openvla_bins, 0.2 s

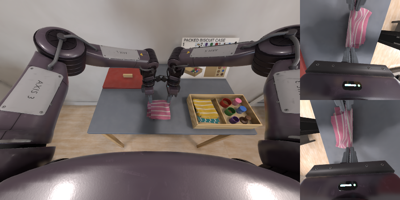R 119 3 643, -8 76 65, 0 -65 76, 3. L 4 4 644, 8 75 65, 0 65 -76, 3. Base. Head 0 56. Camera 624, 0 -55 -83

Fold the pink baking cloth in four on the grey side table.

128 125 142 138 128 128 9 128 125 142 138 128 128 8 128 128 128 128 128
